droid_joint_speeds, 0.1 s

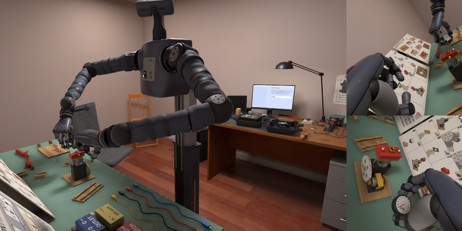R joints 79 51 -115 97 93 -22 -22, 507 -183 993, 0 -1 -100, 49 87 -1, 32, tips 15 22 124, 24 68 125, 6 70 126, -10 43 56, -22 41 51. L joints 19 59 -41 102 128 -29 -78, 497 184 1072, 28 -49 -82, -41 71 -57, 11, tips 18 -28 106, 18 -66 108, 7 -43 75, -10 -40 66, -21 -39 60. Torso joints 906. Base. Camera 637 978 1383, -54 -81 -23, -83 56 -2

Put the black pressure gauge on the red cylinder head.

[-0.16, -0.32, 0.56, -0.34, 0.90, -0.99, -1.67, 0.82, 0.000, 0.000, 0.000, 0.000, 0.000, 0.000, 0.000, 0.000, 0.000, 0.000, 0.000, 0.000, 0.000, 0.000, 0.000, -0.01, -0.02, 0.02, -0.04, 0.02, -0.03, -0.03, 0.89, 0.000, 0.000, 0.000, 0.000, 0.000, 0.000, 0.000, 0.000, 0.000, 0.000, 0.000, 0.000, 0.000, 0.000, 0.000, 0.002, 0.000, 0.000, 0.00]
